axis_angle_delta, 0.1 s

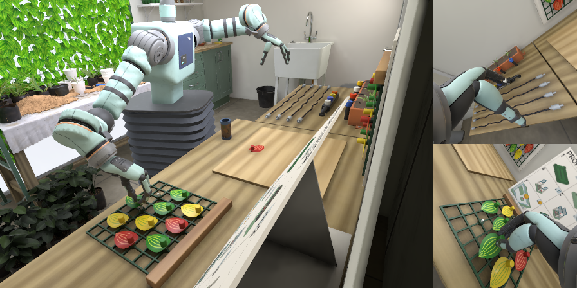R 186 -685 43, 0 0 -100, 100 -1 0, 5, tips 12 31 104, 19 48 105, 5 48 105. L 468 -3 224, 0 0 -100, -100 0 0, 81, tips 13 10 103, 18 -89 104, 3 -90 105. Camera 500 -1109 412, -24 86 -45, 97 23 -7

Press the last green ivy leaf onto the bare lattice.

right position: 0.0 0.0 -0.3; rotation: -0.38 -0.92 -0.09 2.7; gripper: 0.0; thumb: 0.1 1.0 -0.3; index: -0.1 -0.6 -0.2; middle: 0.0 -0.5 -0.3
left position: 0.0 0.0 0.0; rotation: -0.71 -0.70 0.07 0.1
